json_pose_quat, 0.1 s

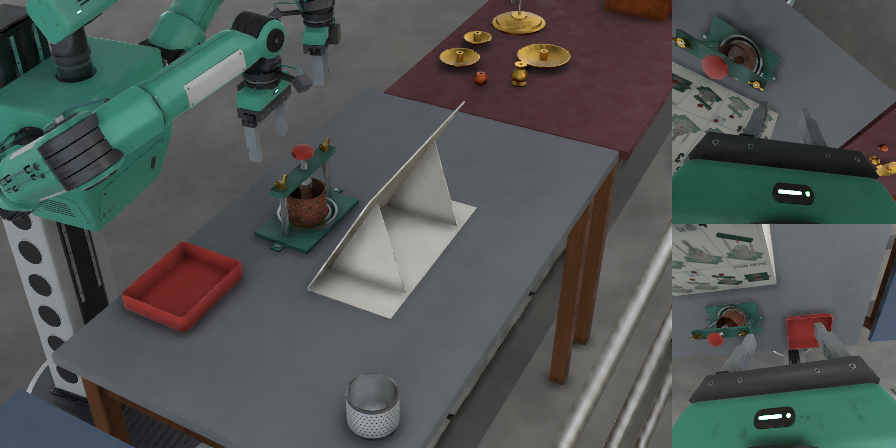R 496 -29 357, 0 0 -100, -3 -100 0, 87. L 414 360 292, 0 0 -100, -24 97 0, 46. Camera 1233 -1257 1212, -36 72 -59, 91 41 -5
{"right": {"position": [0.496, -0.029, 0.357], "rotation": [0.001, 1.000, -0.016, 0.001], "gripper": 0.087}, "left": {"position": [0.414, 0.360, 0.292], "rotation": [0.000, -0.121, 0.993, -0.001], "gripper": 0.046}}

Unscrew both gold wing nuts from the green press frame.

{"right": {"position": [0.484, -0.005, 0.343], "rotation": [0.002, 0.994, -0.111, 0.002], "gripper": 0.047}, "left": {"position": [0.422, 0.345, 0.283], "rotation": [-0.003, -0.325, 0.946, -0.003]}}
